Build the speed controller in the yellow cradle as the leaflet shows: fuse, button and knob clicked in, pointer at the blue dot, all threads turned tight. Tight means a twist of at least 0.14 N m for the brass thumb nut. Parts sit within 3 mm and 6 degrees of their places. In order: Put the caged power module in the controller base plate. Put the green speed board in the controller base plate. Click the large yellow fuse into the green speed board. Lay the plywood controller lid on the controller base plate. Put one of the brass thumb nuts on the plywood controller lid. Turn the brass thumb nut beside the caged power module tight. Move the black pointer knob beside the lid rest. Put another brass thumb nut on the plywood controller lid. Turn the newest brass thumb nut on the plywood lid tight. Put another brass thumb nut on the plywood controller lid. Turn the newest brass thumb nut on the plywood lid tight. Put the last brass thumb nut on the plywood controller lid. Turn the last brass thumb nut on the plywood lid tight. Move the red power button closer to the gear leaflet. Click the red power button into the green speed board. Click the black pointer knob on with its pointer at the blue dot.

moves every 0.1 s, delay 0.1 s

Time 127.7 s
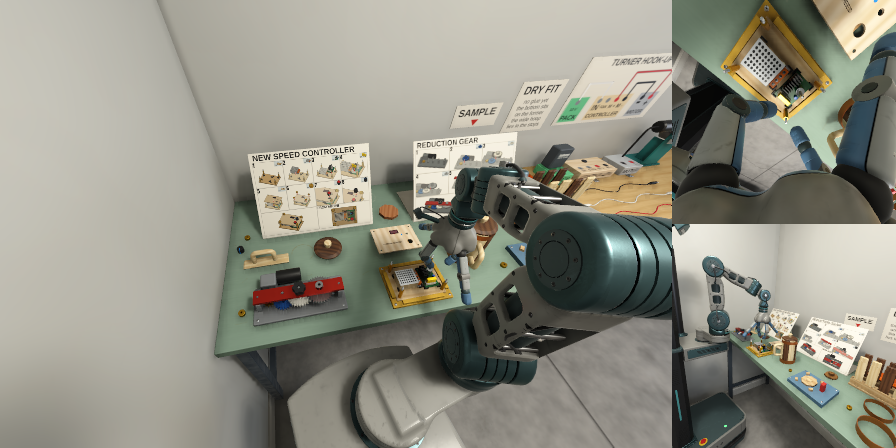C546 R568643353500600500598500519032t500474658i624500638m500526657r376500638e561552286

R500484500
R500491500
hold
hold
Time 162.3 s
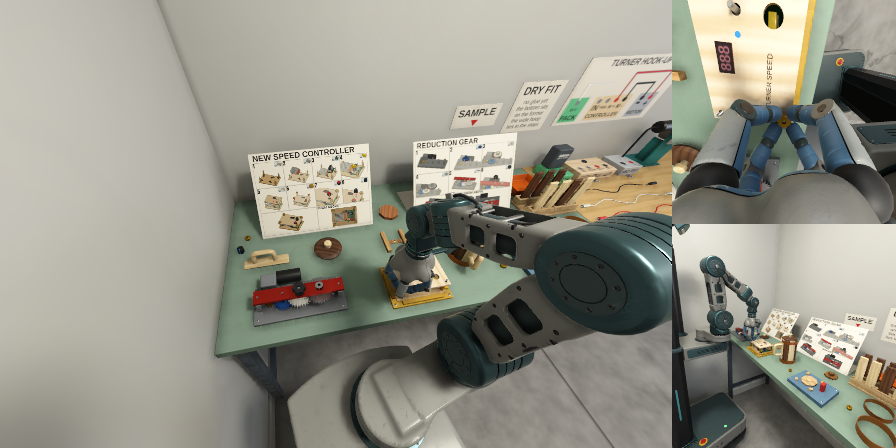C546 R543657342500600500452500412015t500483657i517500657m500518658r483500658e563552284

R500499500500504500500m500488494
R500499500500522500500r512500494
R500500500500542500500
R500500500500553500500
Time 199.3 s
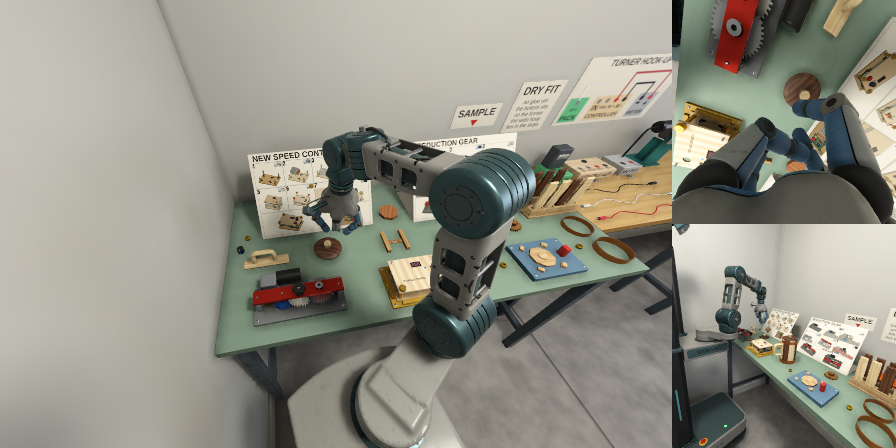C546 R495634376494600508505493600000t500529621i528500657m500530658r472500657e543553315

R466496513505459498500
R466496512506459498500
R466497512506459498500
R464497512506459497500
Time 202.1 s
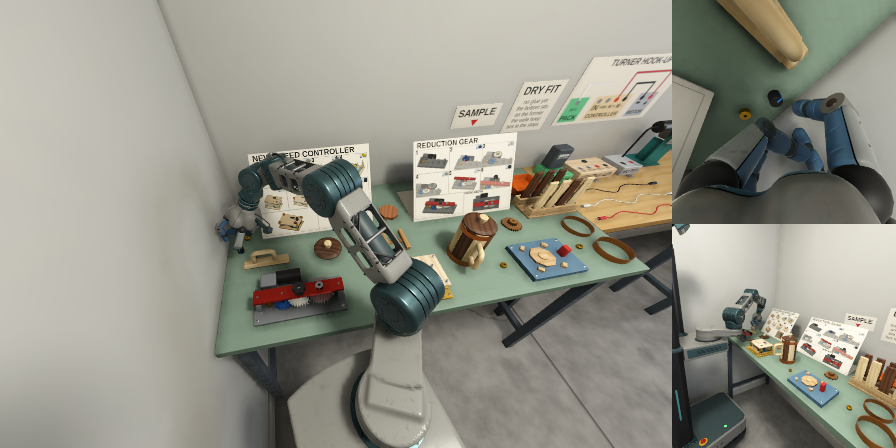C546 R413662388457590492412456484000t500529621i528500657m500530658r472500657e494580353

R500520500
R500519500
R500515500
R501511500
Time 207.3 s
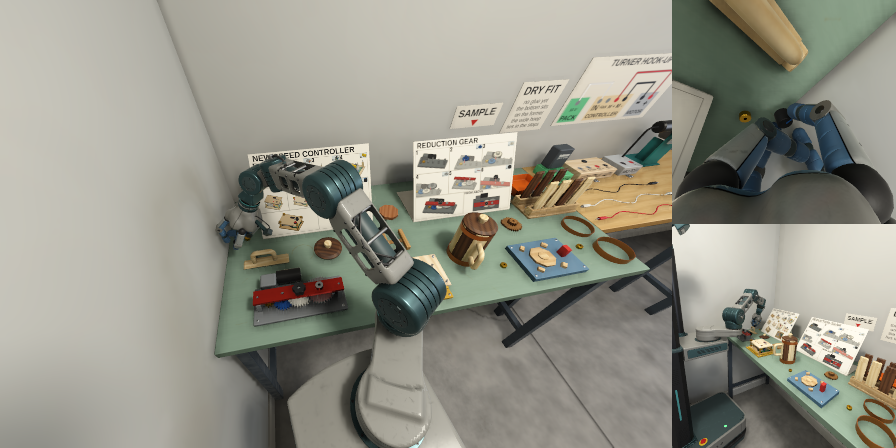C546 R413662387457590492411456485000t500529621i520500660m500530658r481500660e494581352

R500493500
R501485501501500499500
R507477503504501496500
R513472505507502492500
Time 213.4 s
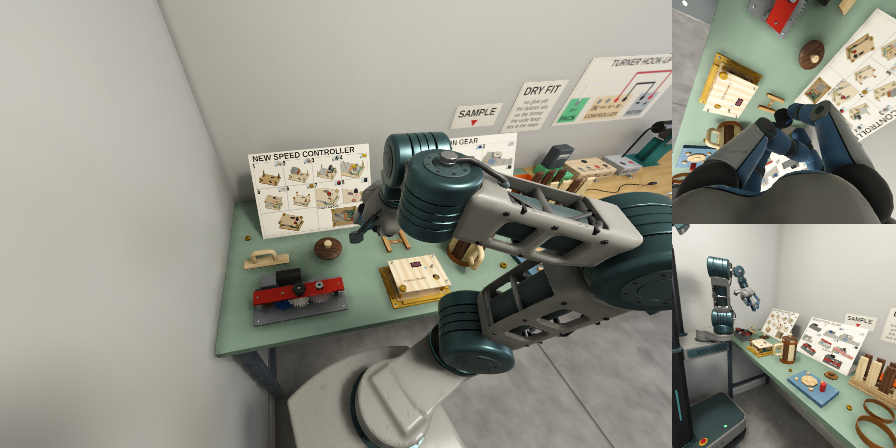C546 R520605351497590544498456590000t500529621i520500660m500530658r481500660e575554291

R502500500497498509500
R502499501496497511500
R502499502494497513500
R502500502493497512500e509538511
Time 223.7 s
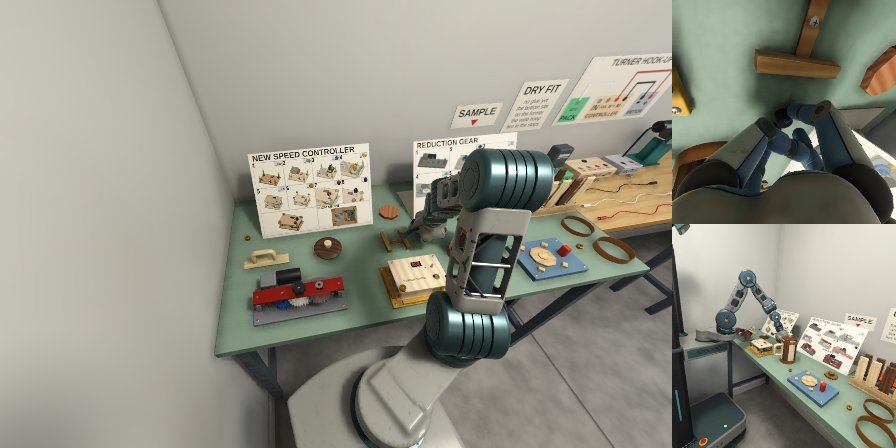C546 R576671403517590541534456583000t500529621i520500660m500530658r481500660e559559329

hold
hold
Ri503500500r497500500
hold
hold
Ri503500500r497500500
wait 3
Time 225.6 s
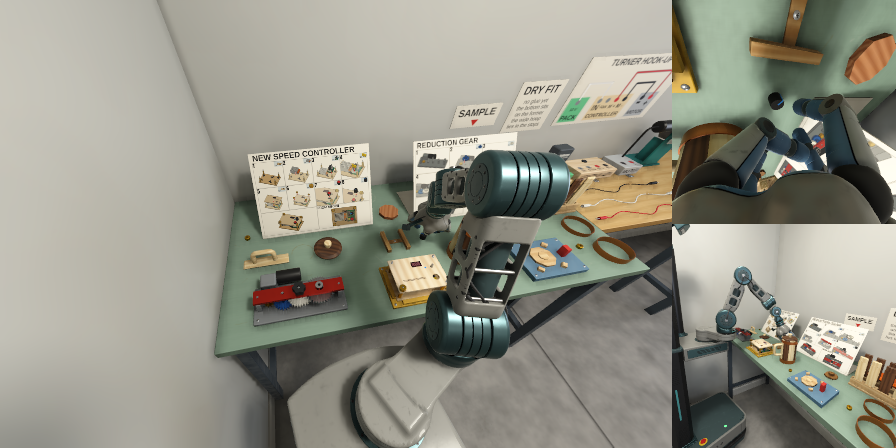C546 R576661403516590541534456583000t500529621i529500659m500530658r471500659e558556322

R500492500r500500499
hold
hold
hold
R497495500t500469528i497500500m500495500r503500500
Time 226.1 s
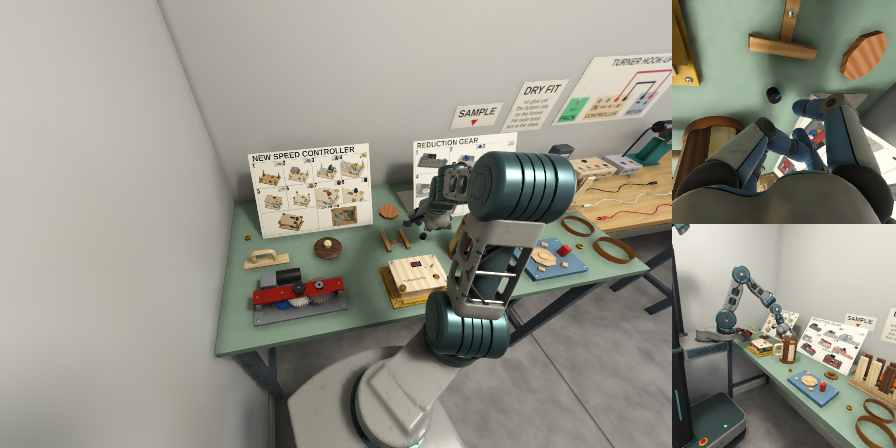C546 R576658402516590541534456583000t500529621i529500658m500530658r472500658e557555320

R492491500t500454534
R482490500t500458528
R470491500499499499500t500471513
R459491500498496498500t500486505
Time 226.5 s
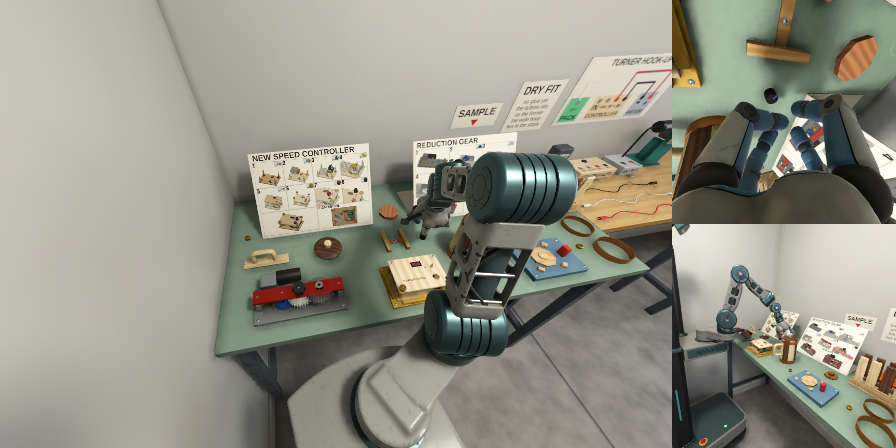C546 R572655403516590541534456583018t500489653i526500658m500526658r474500658e556554318

R451491501497493498500
R447492501495489497500
R445493501493486495500t500499500
R445493501493484495500
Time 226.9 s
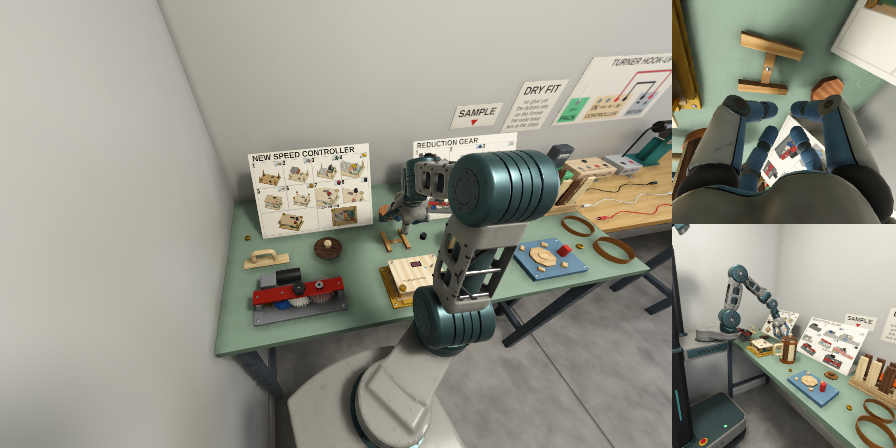C546 R553651403515591539524459588031t500475658i526500658m500526657r475500658e548553317

R446494500493483496500
R449495500493483496500
R451497501492483496500
R453498501493482496500
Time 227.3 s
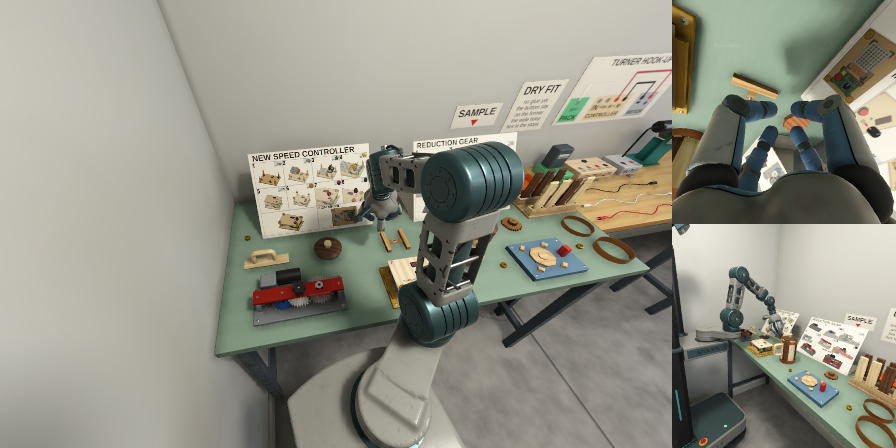C546 R530649402513594533499467594032t500475658i526500658m500526657r475500658e540553321

R455498501493482496500
R456498500493482497500e482505515
R456498500493482497500e482505515
R458499500494482498500
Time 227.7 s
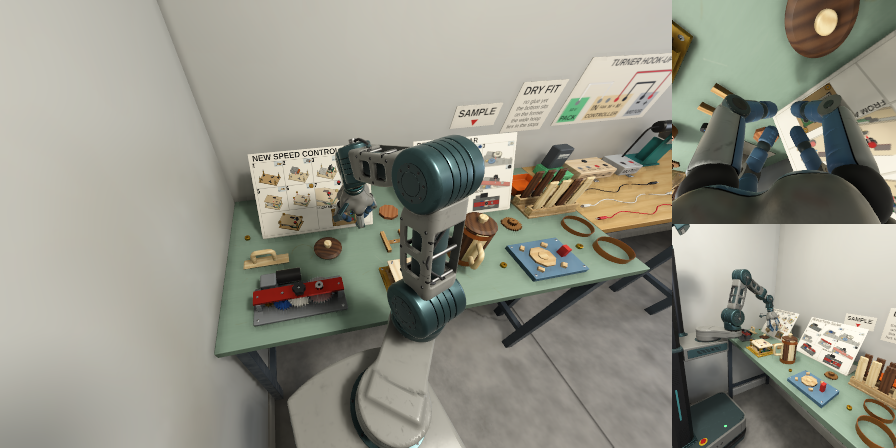C546 R511648402511596526473478594032t500475658i526500658m500526657r475500658e531554327

R456499501494481498500
R456500501494481498500
R457500501494482499500
R457500501494482499500
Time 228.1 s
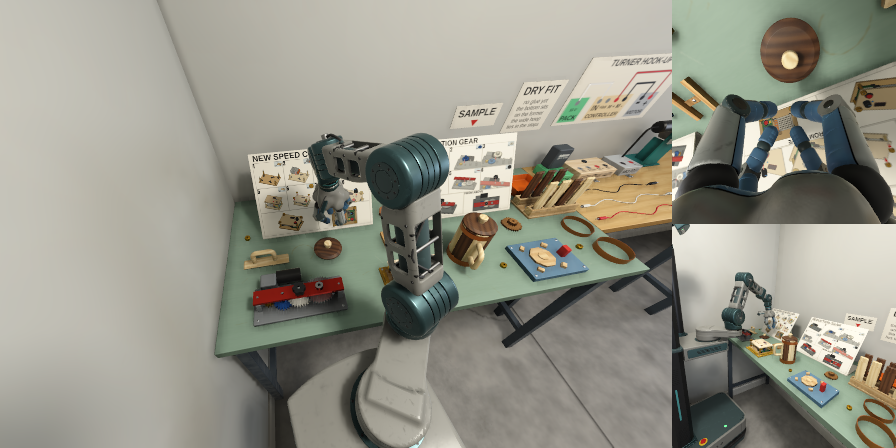C546 R492648402508598519447488584032t500475658i526500658m500526657r475500658e522557333

R455501501494481499500
R454502501495481500500
R454502500495482500500
R453502500495482500500
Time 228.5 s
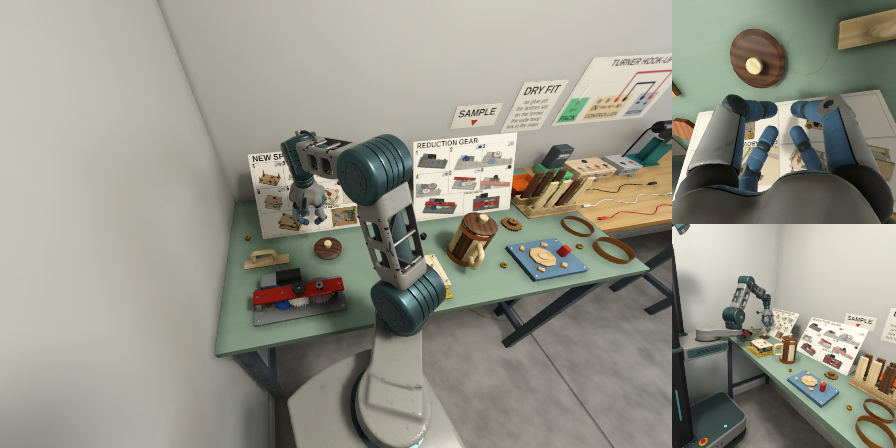C546 R473648402505599512426495567032t500475658i526500658m500526657r475500658e510561339

R450503501495481501500
R447503501495481501500
R445504501495482501500
R443506500496484501500
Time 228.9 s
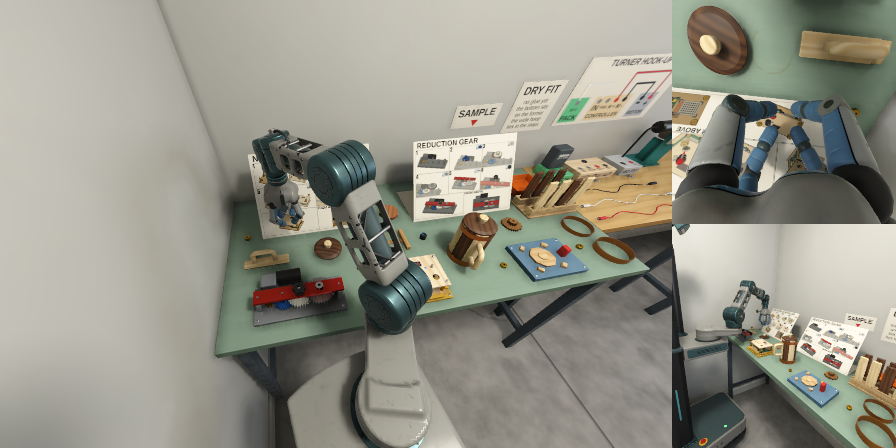C546 R452649402503600505411500545032t500475658i526500658m500526657r475500658e496567346

R444507500497487502500
R447508500498491502500
R452509501499494501500
R459509501
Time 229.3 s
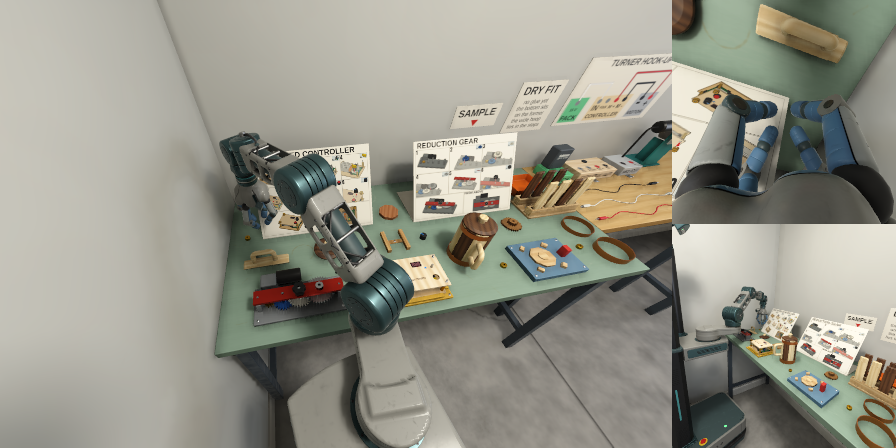C546 R428652402501600500404501526032t500475658i526500658m500526657r475500658e479578351

R468508500
R482510500
R494511500e497508501
R500507501
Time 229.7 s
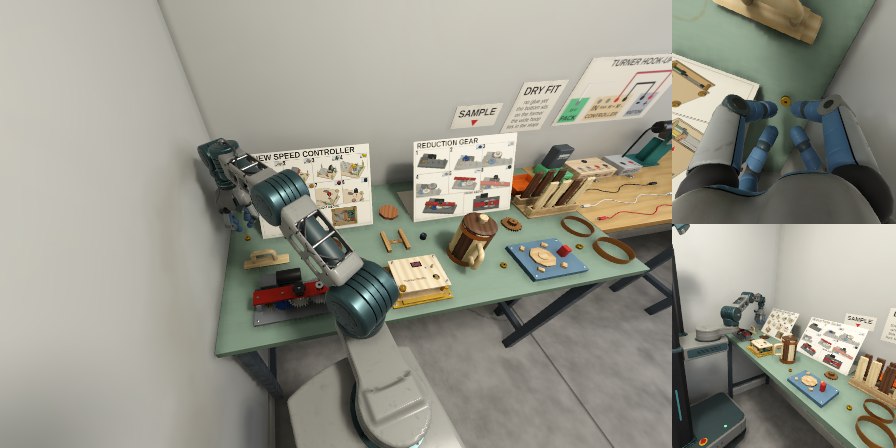C546 R415656402501600500403501524032t500475658i526500658m500526657r475500658e467587353

hold
R500500500
hold
hold
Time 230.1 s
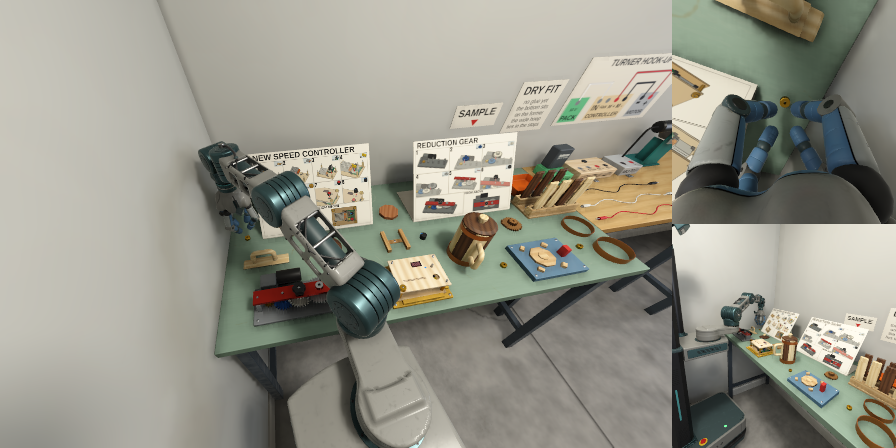C546 R415658402500600500403500524032t500475658i526500658m500526657r475500658e467588353

R500500500
hold
hold
R500505499500502500500
R499511499500503500500
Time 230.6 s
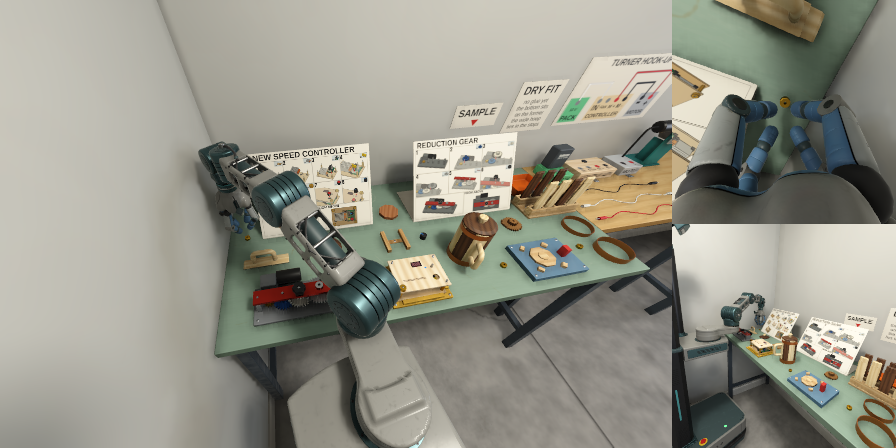C546 R415658402500600500403500524032t500475658i526500658m500526657r475500658e467588353

R499515499500503500500
R499515499
R500515499500501500500
R500515500
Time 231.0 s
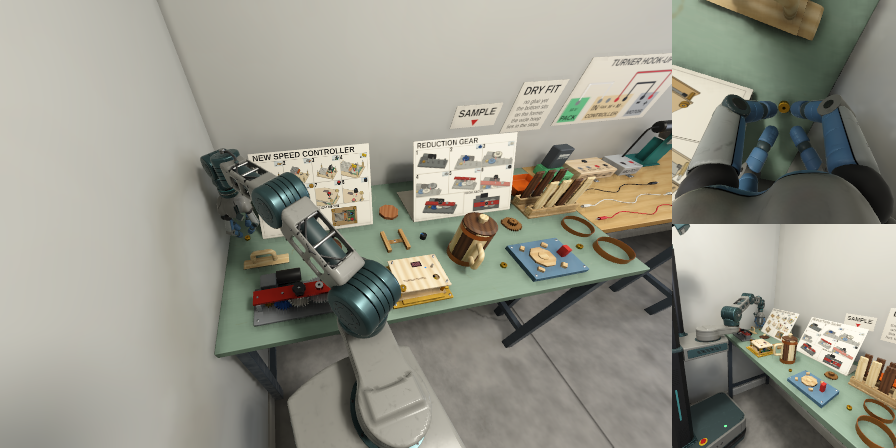C546 R414663402500600500404500528032t500475658i526500658m500526657r475500658e467589353

R501516500
R500515500
R500513500
R500510500
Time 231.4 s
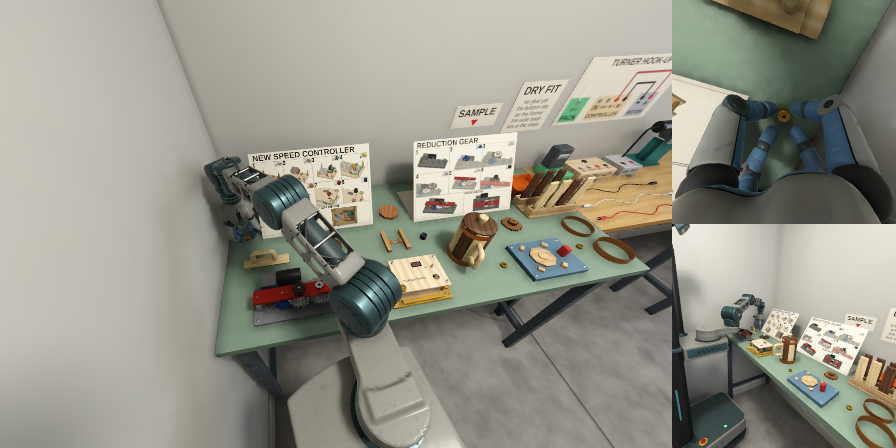C546 R414670402500600500404500528032t500475658i526500658m500526657r475500658e466591354

R500506500
R500502500
hold
hold
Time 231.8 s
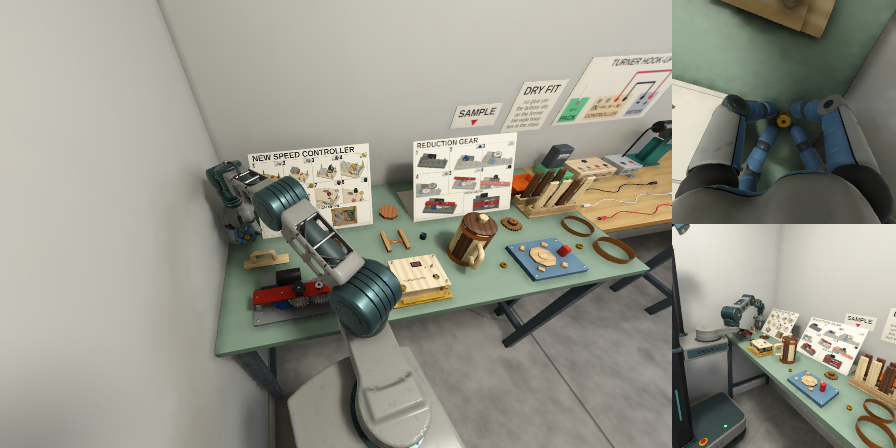C546 R414672402500600500404500528032t500475658i525500658m500526657r475500658e466592354

Rt500505500i495500500m500495500r505500500
hold
Rt500505500i494500500m500495500r506500500
Rt500505500i494500500m500495500r506500500
Rt500505500i494500500m500495500r506500500
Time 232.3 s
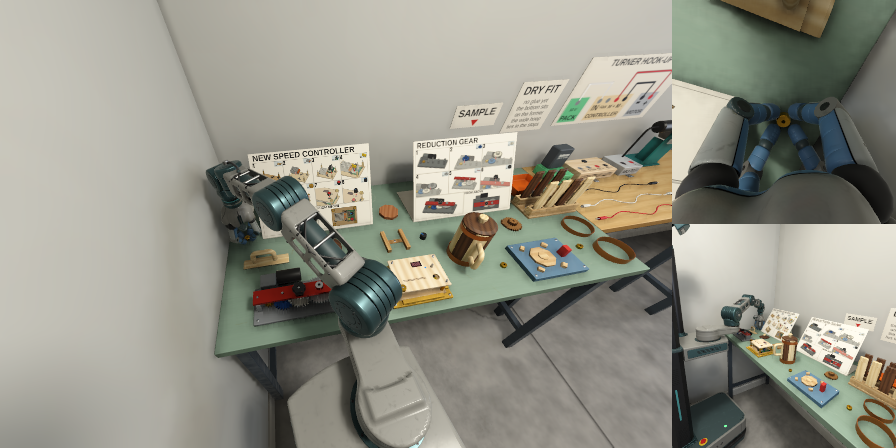C546 R414672402500600500404500528022t500480658i521500658m500521658r480500658e466592354

Rt500505500i494500500m500495500r506500500
Rt500501499i498500499m500499499r502500499
Rt500504498i494500497m500495497r506500497
Rt500507496i489500494m500490495r511500494
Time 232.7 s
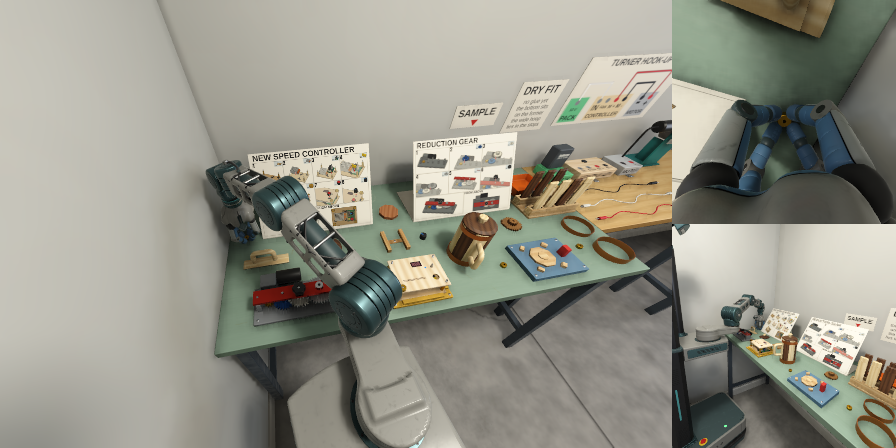C546 R414672402500600500404500528017t500482658i518500658m500518658r482500658e466592354

Rt500508496i486500493m500487494r514500493
Rt500508496i487500493
hold
hold
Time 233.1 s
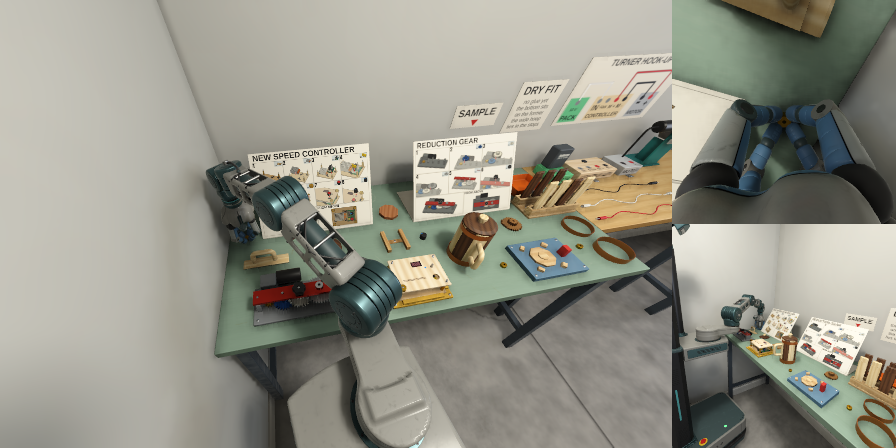C546 R414672402500600500404500528014t500484657i517500657m500517657r483500658e466592354

R500494500i488500494
R501486499
R503476496
R506470491
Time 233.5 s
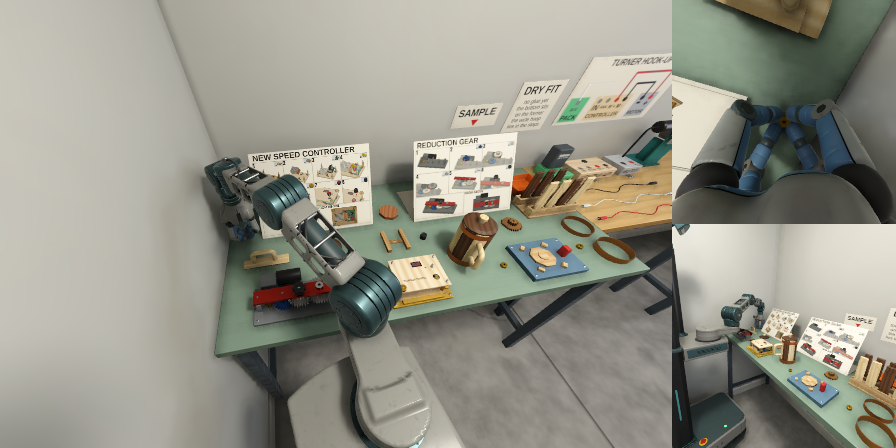C546 R415669401500600500404500528014t500484657i517500657m500517657r483500658e467591354

R510462486
R515457481
R519454477e526470484
R521453476499499500500
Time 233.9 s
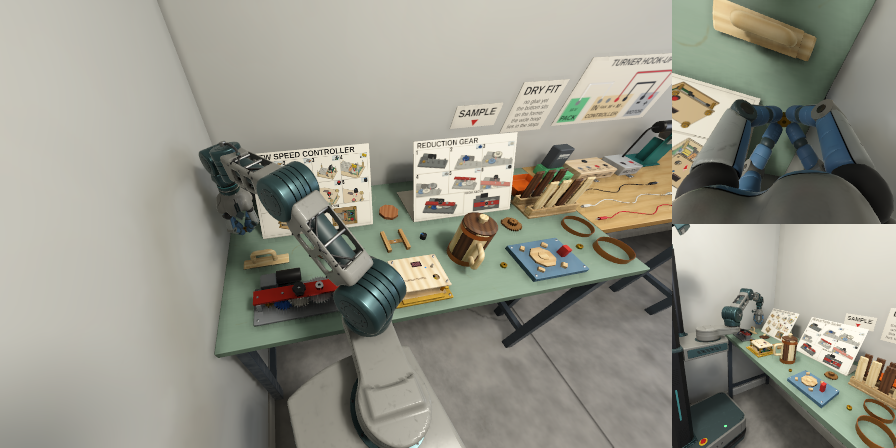C546 R419652395500600501404500528014t500484657i517500657m500517657r483500658e473580349

R524454476499497500500
R527456475499496500500
R530458474499495499500
R533460474499494499500
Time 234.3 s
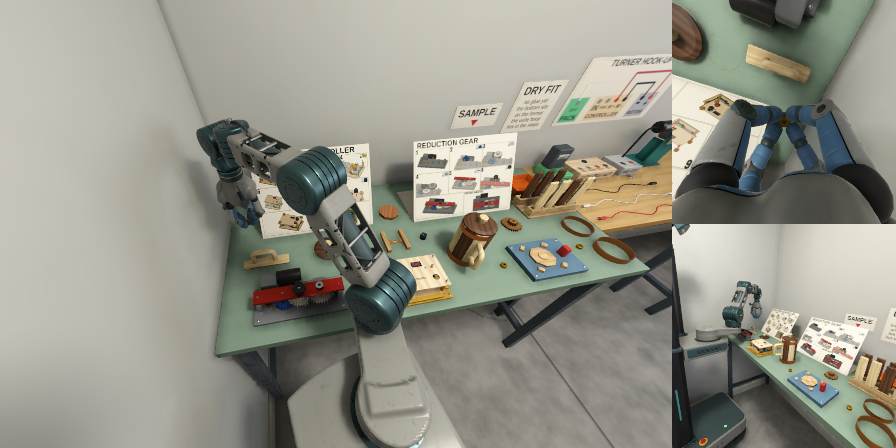C546 R430633385499600501403499524014t500484657i517500657m500517657r483500658e486567341

R536464474499492499500
R540468474500490499500
R544472475500488499500
R547476476499487499500
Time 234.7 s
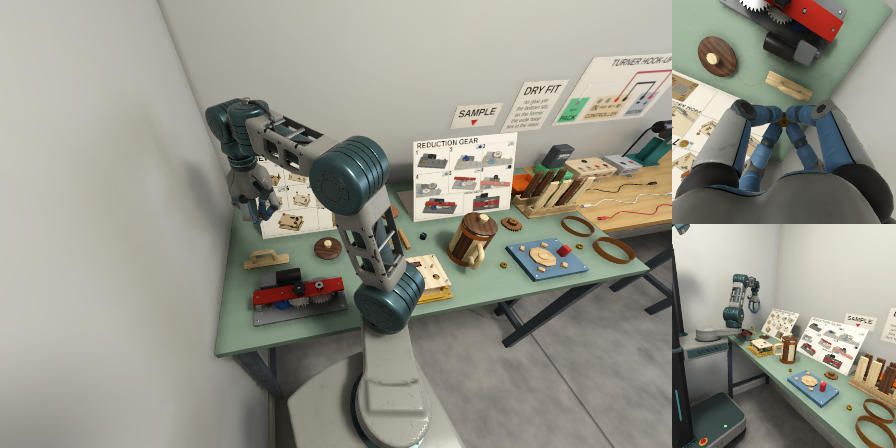C546 R445619374499600501401499511014t500484657i517500657m500517657r483500658e501558331

R549482478499485499500
R551487479499484499500
R553492480499484499500
R555496482499483499500
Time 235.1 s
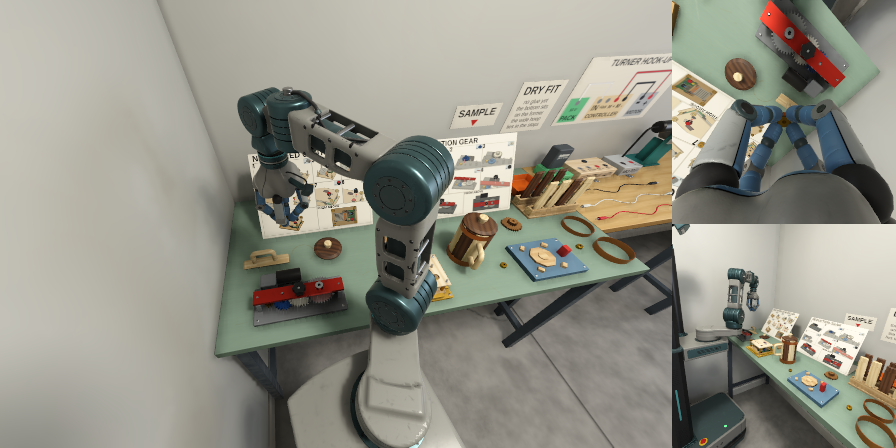C546 R466612364499600501401500490014t500484657i517500657m500517657r483500658e521553321

R556500484499482500500
R556504486499482500500
R556508489500483499500
R555511492500483499500
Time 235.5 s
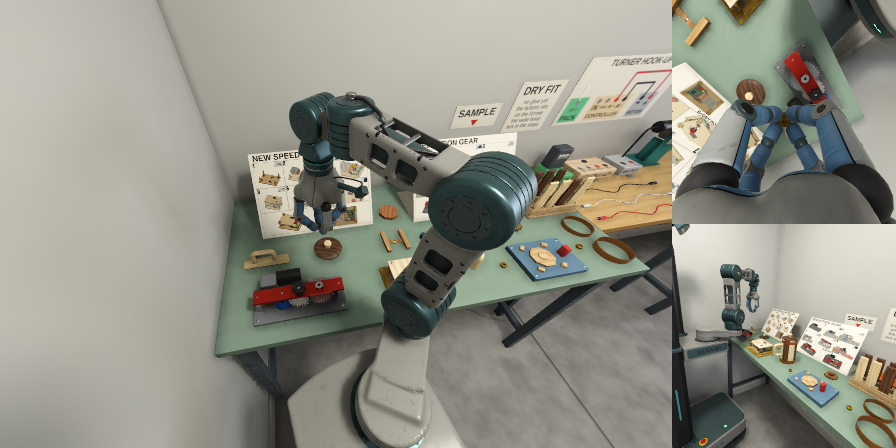C546 R490613358499600500406499465014t500484657i517500657m500517657r483500658e540552309

R555513494499483499500
R555515495499484499500
R554517497500485499500
R553518500500486499500e518500478
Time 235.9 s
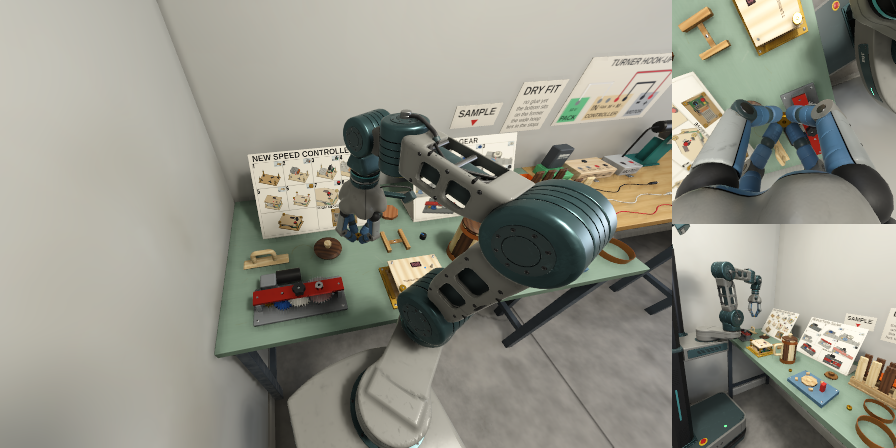C546 R513619356499600500418499443014t500484657i517500657m500517657r483500658e553553297

R553519503500487500500
R553520504500487500500
R552520507501489499500
R552520509501490499500
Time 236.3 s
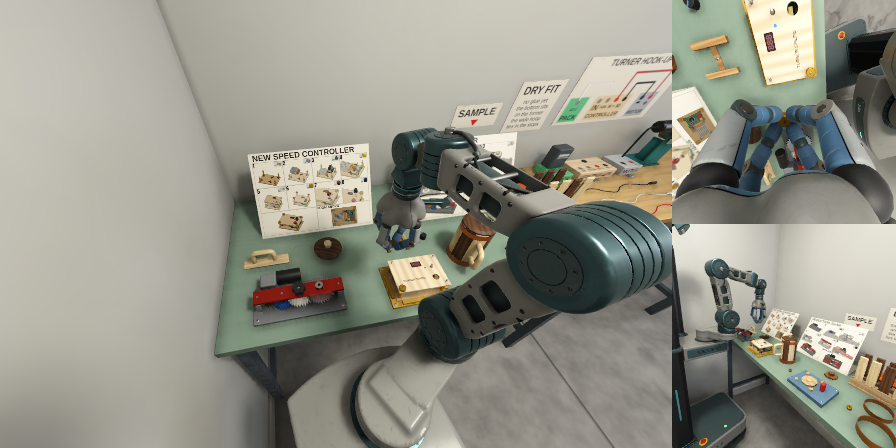C546 R536627357499600500430499429014t500484657i517500657m500517657r483500658e558553290

R552520512500492499500
R551519516500494499500
R547517519501496499500
R543515520
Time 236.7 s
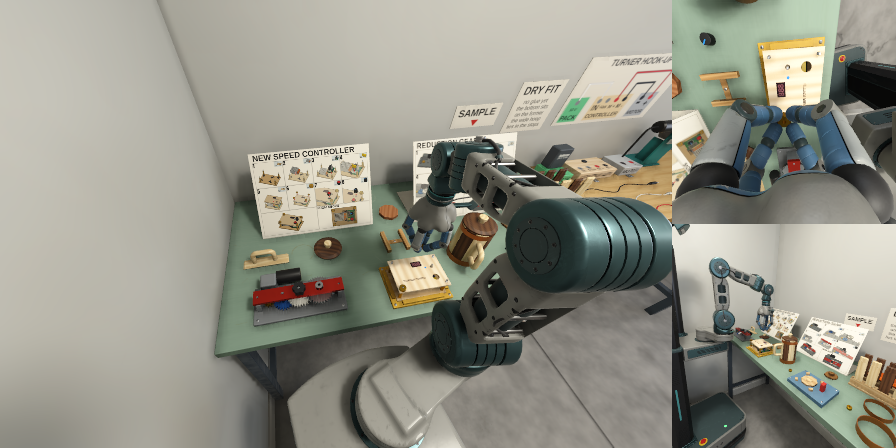C546 R557636362499600499438499421014t500484657i517500657m500517657r483500658e558552292

R536512519501499499500
R528509517
R516509512
R506510505
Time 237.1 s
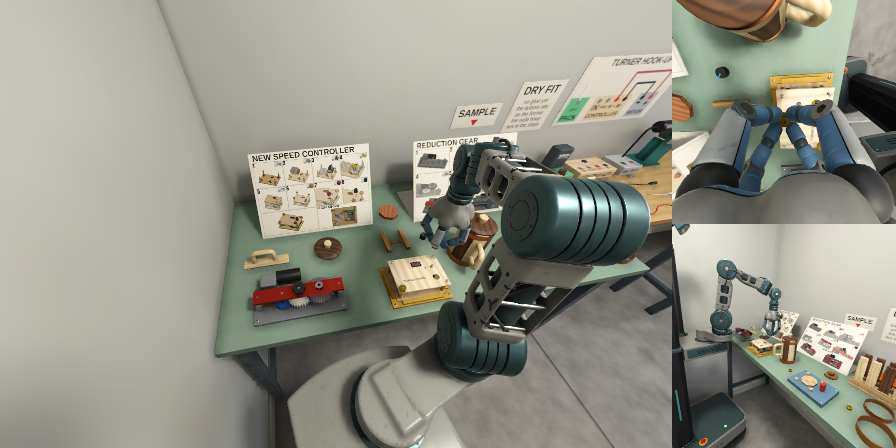C546 R572641369499600500440499420014t500484657i517500657m500517657r483500658e561552301

R500507501
hold
hold
hold
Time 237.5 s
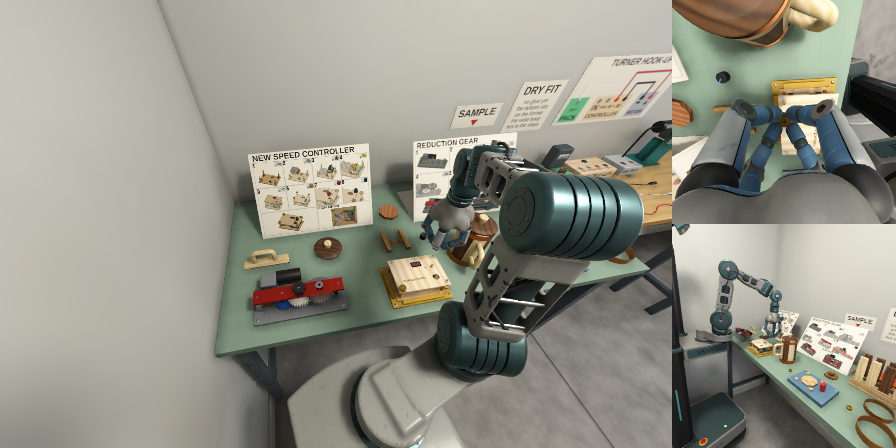C546 R572643370500600500440500420014t500484657i517500657m500517657r483500658e561553303

hold
R500506500
R500513500
R501519500
R500522500
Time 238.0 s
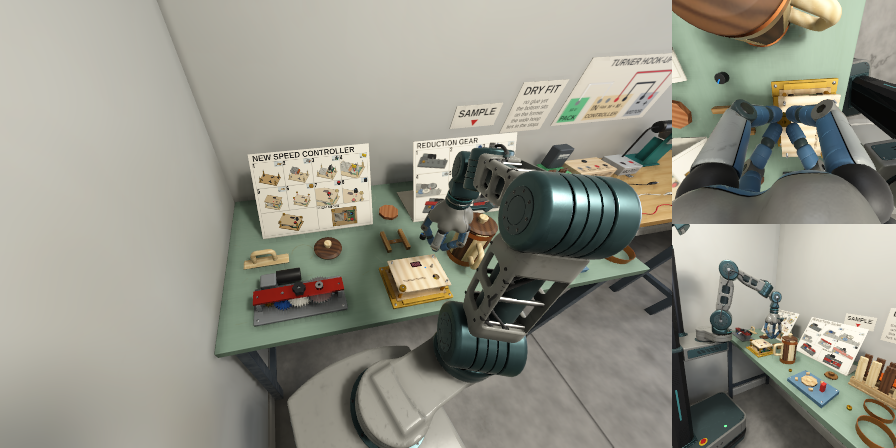C546 R572646370500600500440500420014t500484657i517500657m500517657r483500658e561553304

R500519500
R500514500
R500508500
R500505500
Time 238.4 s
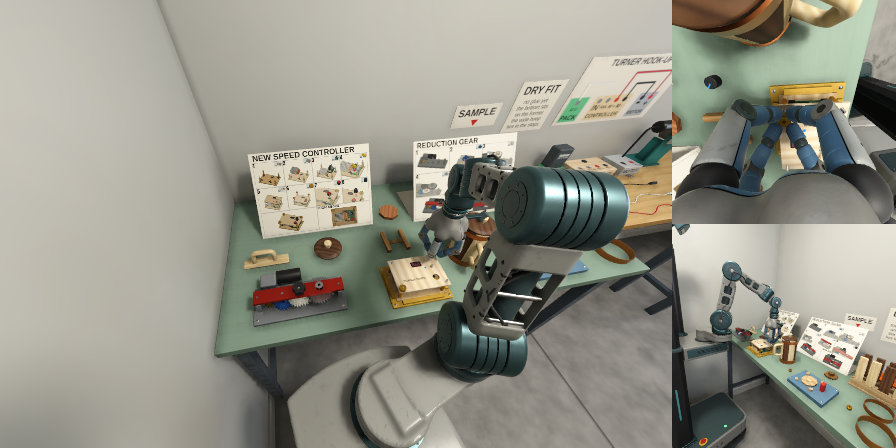C546 R572654370500600500440500420014t500484657i517500657m500517657r483500658e562553308

R500504499
R500503500
Rt500506497r514500493
hold
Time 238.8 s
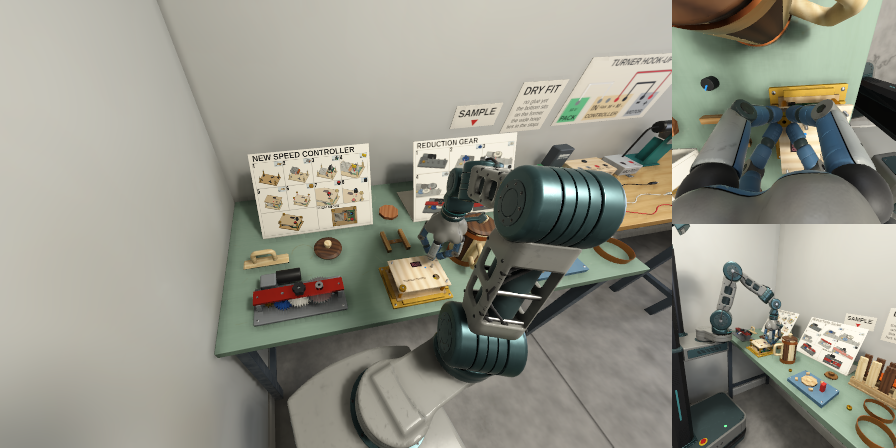C546 R572655370500600500439500420014t500484657i517500657m500517657r483500658e562554309

hold
R500501500
R500503500
R500503500
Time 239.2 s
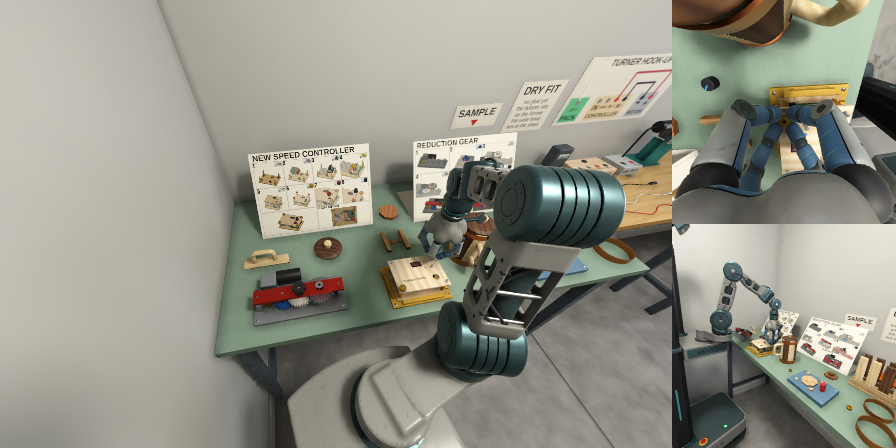C546 R572656370500600500439500420014t500484657i517500657m500517657r484500658e562554309

R500502500500504500500
R500501500500522500500
R500501500500542500500
R500501500500552500500
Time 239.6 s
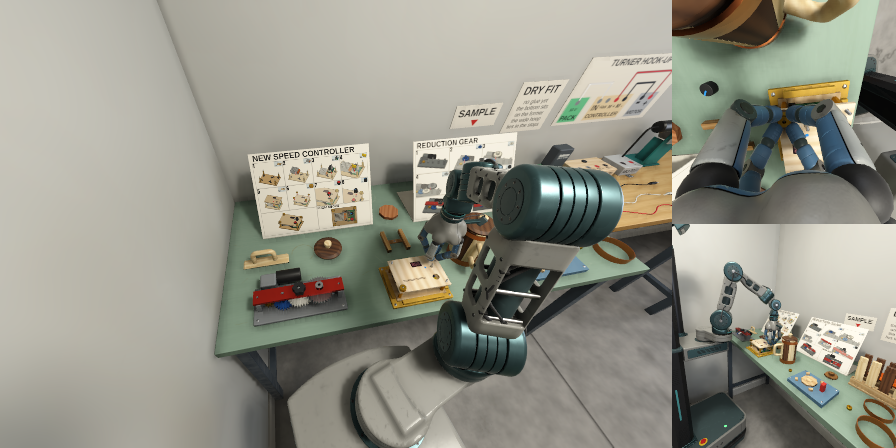C546 R572657370500600500430500429014t500484657i517500657m500517657r484500658e562554310

R500500500500554500500e499500500
R500500500500554500500
R500501500500554500500
R500501500500554500500
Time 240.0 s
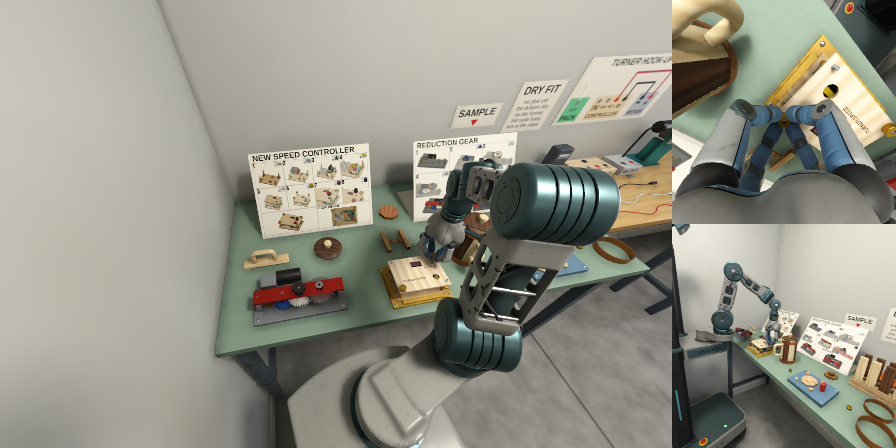C546 R572656370500600500400500498014t500483657i517500657m500517657r484500658e561553310

R500501500500554501500
R500501500500553501500
R499501500500553500500
R499501500499554500500
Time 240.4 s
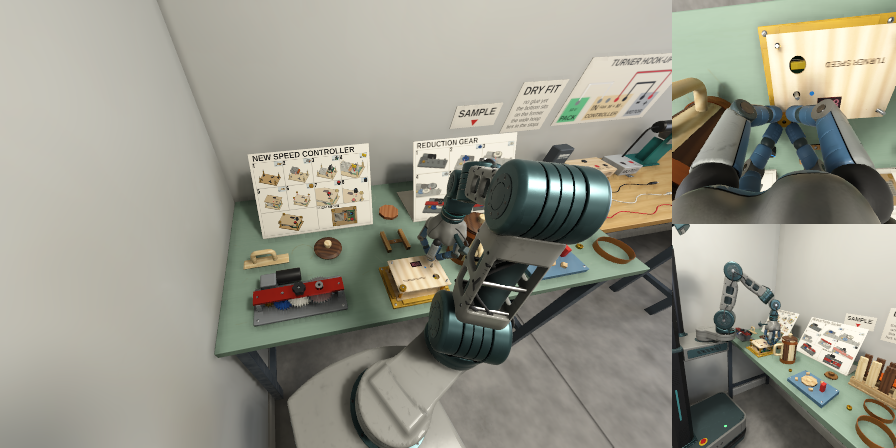C546 R572657370500600501428499570014t500483657i517500657m500517657r484500657e559553310

R500501500499554500500
R500501500500554500500
R500501500500554500500e496499502
R500501500500554501500
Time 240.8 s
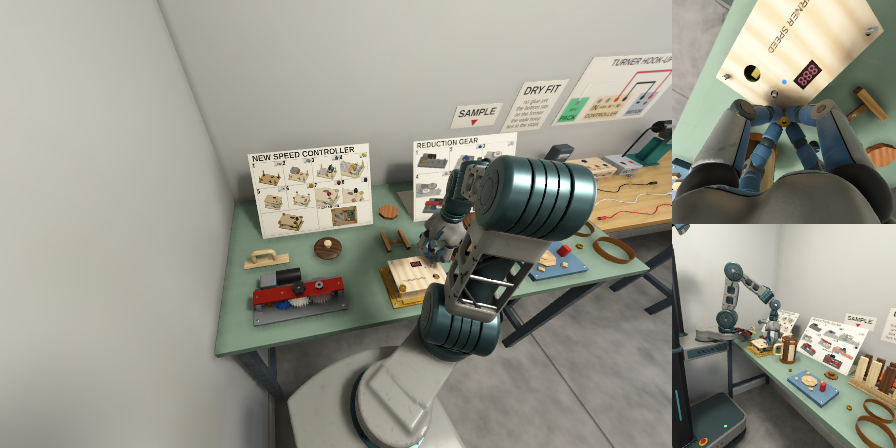C546 R572657370500600500499500600014t500483657i517500657m500517657r484500658e555552311

R500501500500553501500
R500501501500554500500
R500501501500554500500
R500501500500554500500
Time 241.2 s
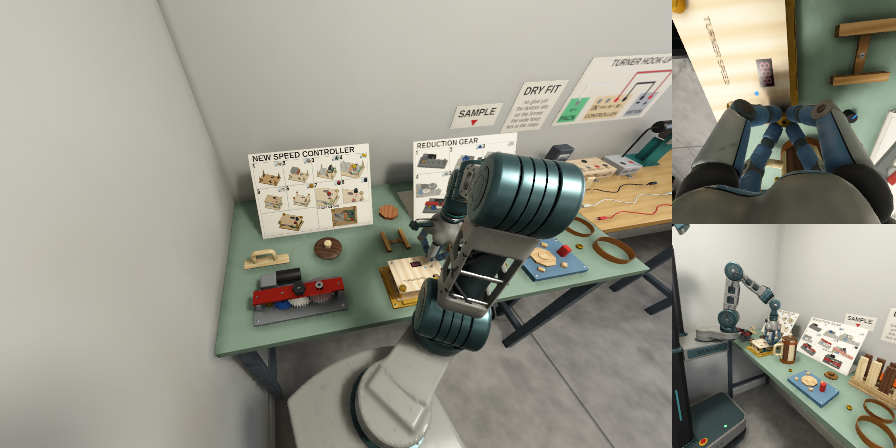C546 R572657370500600500571500571014t500483657i517500657m500517657r484500658e553552313

R500501500500554500500
R500501501500554500500
R500501501500553500500e493500504
R500501500500553500500
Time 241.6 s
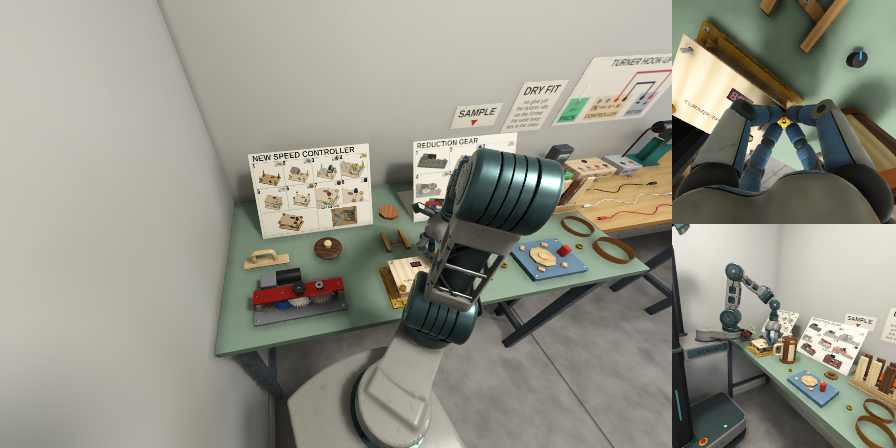C546 R572657370500600500600500499014t500483657i517500657m500517657r484500658e549552315

R500501500500554500500
R500501500500554500500
R500501500500554500500
R500501500500554500500
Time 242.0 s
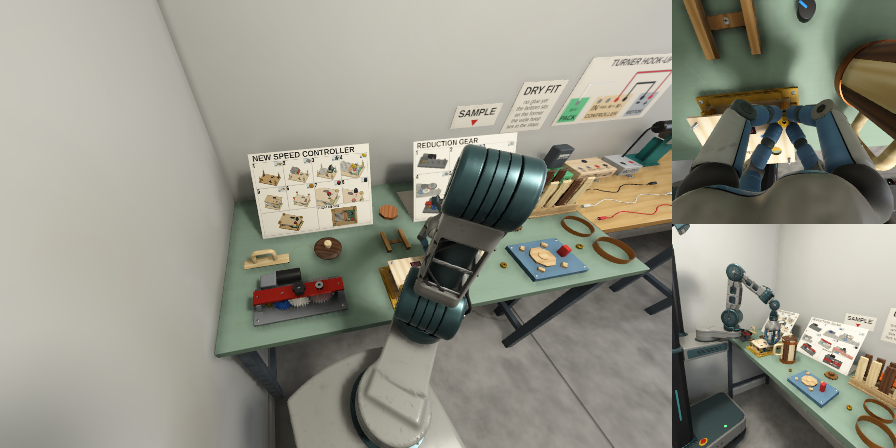C546 R572657370500600500570500429014t500483657i517500657m500517657r484500657e545552316

R500501500500550500500e494500505
R500501500500532500500
hold
hold
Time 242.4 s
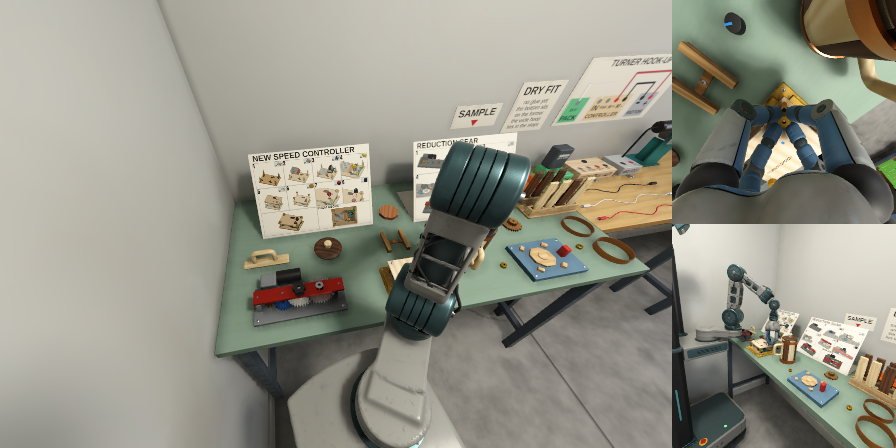C546 R572657370500600500511500401014t500483657i517500657m500517657r484500658e542552318

hold
Rt500503498i494500497m500494497r507500496
Rt500501500i501500500m500501500r501500500
Rt500498500i502500500m500502500r498500500
Rt500496500i504500500m500504500r496500500
hold
R500500500500500500500
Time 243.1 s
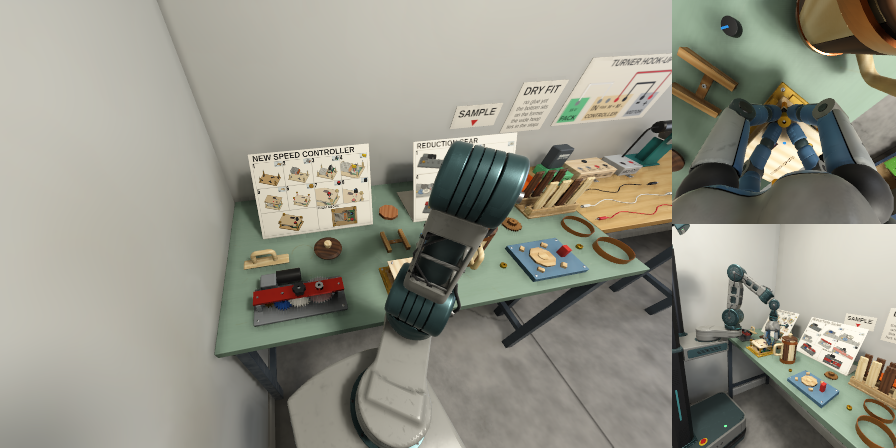C546 R572657370500600500509500400019t500481657i519500658m500519657r481500658e542552318

Rr498500500
Rt500499500i501500500m500501500
R500500501500488500500
R500500501500466500500
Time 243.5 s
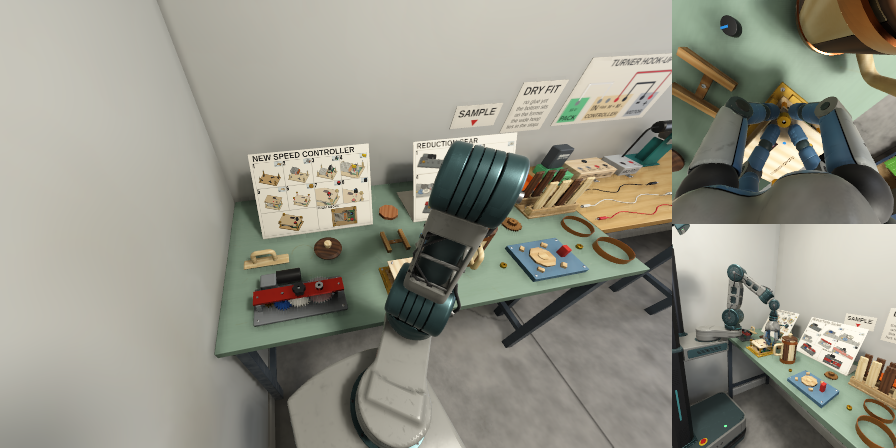C546 R572657370500600500511500401024t500479657i522500658m500522657r479500658e542552318

R500500500500451500500
R500500499500446500500
R500500500500446500500
R500499500500446500500e512501494
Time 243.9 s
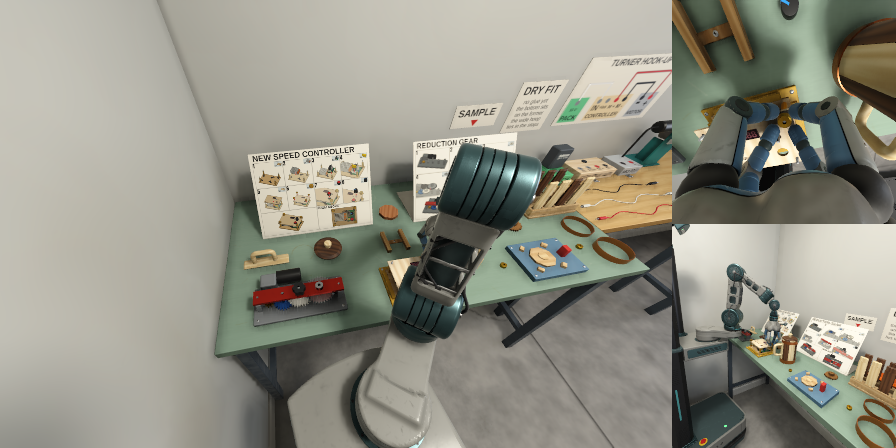C546 R572657370500600500573500431025t500478657i522500658m500522657r478500658e545552317

R501499500500445500500
R501500499500445500500
R500500500500446500500
R499500500500446500500
